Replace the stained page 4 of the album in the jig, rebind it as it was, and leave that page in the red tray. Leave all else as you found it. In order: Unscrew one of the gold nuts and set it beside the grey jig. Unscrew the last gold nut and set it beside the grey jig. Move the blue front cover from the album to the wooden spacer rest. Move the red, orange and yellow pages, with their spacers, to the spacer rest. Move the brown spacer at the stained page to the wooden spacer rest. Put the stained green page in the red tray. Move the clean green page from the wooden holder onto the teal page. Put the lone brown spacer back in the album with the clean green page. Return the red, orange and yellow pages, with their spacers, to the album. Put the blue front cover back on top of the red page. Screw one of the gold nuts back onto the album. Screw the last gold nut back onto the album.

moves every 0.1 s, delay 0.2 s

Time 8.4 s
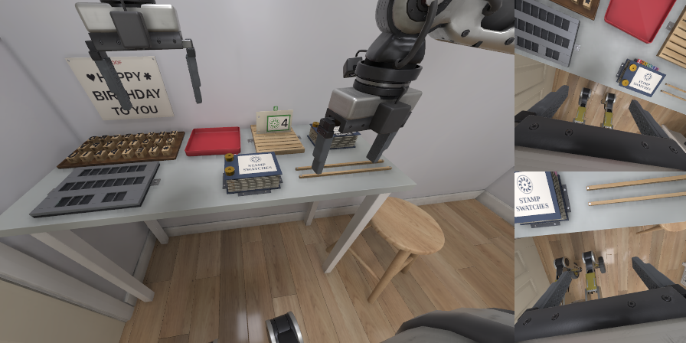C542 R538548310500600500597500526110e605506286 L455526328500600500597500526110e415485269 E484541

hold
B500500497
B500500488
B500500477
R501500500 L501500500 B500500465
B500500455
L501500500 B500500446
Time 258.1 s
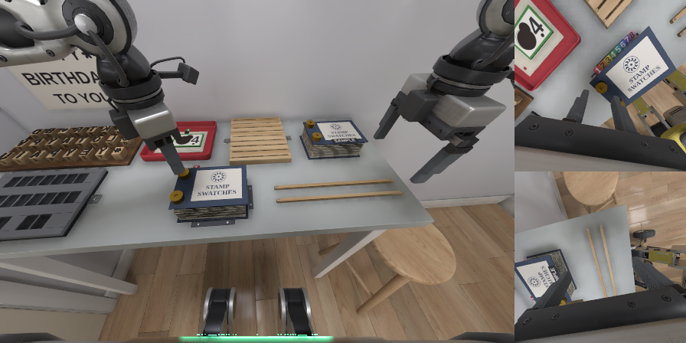C549 R564556308500600500506500400110e617507259 L454557307500600500567500425041e386506279 E500549

L477491487500458500506
L477491486499458500500
L478491486499459500505
L478492487500461501500
L480492488500464501500
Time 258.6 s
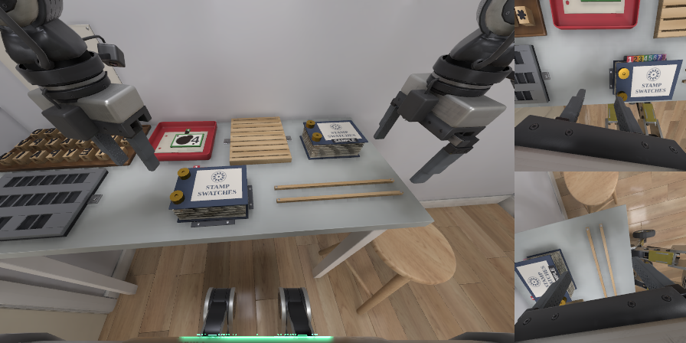C549 R564556308500600500506500400110e617507259 L440551299500600500600500501058e377507266 E500549

L485494491500472500500e492502483
L490496494500481500500e495501488
L495498497500491500500e498500494
L499500499499497500503
L500500500
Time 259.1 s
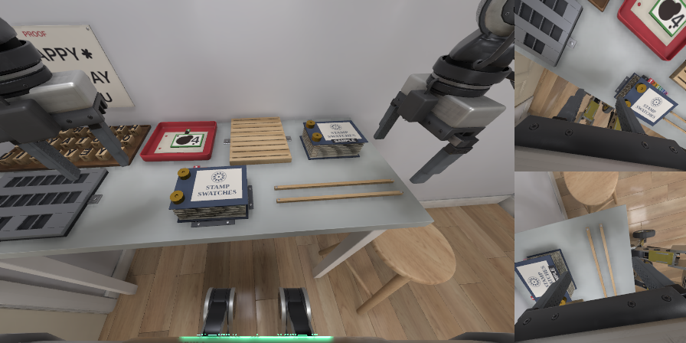C549 R564556308500600500506500400110e617507259 L433548295500600500589500545058e372509258 E500549

hold
hold
hold
hold
hold
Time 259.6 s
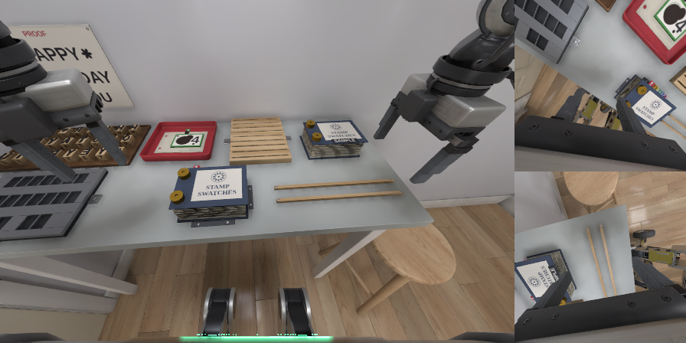C549 R564556308500600500506500400110e617507259 L433548295500600499589500545061e372509259 E500549

hold
hold
hold
hold
hold
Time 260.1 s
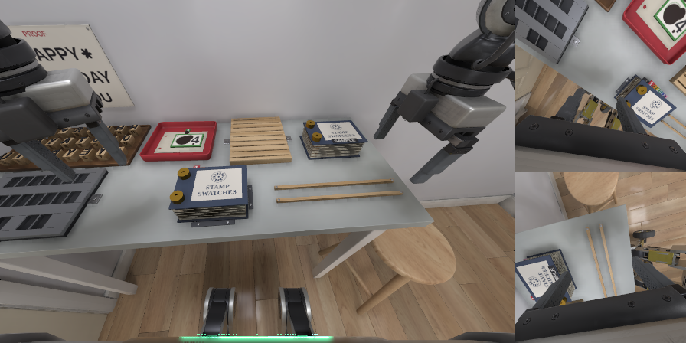C549 R564556308500600500506500400110e617507259 L433548295500600499589500545061e372509259 E500549

done
